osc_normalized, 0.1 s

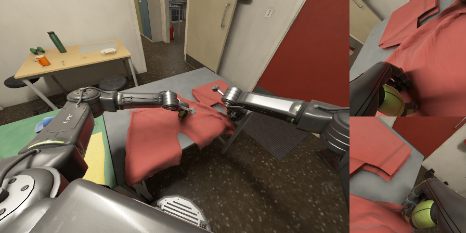R 606 -133 843, 1 1 -100, 75 -66 0, 0, tips 16 44 122, 21 57 125, 4 55 124, -13 53 122, -28 54 109. L 547 121 816, 0 -1 -100, -97 23 -1, 30, tips 15 -24 124, 22 -70 125, 5 -69 125, -13 -70 122, -27 -72 109. Base. Head 18 48. Camera 97 25 1329, 64 21 -74, 31 -95 0

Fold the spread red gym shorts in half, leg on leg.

[0.007, -0.015, -0.002, 0.000, 0.000, 0.000, 1.00, 0.000, 0.000, 0.000, 0.000, 0.000, 0.000, 0.000, 0.000, 0.000, 0.000, 0.000, 0.000, 0.000, 0.000, 0.000, 0.000, 0.000, 0.000, 0.000, 0.000, 0.000, 0.34, 0.000, 0.000, 0.000, 0.000, 0.000, 0.000, 0.000, 0.000, 0.000, 0.000, 0.000, 0.000, 0.000, 0.000, 0.000, 0.000, 0.000, 0.000, 0.000, 0.000]
